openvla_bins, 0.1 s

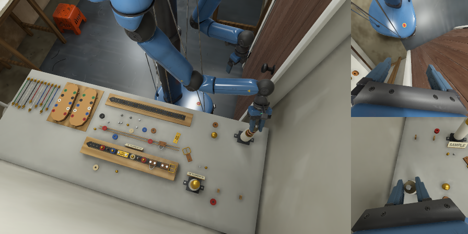R 397 58 973, 5 82 57, -100 5 3, 32. L 351 -301 1163, 4 35 94, 80 -57 18, 94. Base. Camera 1953, -4 -35 -94

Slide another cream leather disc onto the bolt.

128 128 129 128 128 128 64 128 128 128 128 128 128 255 128 128 128
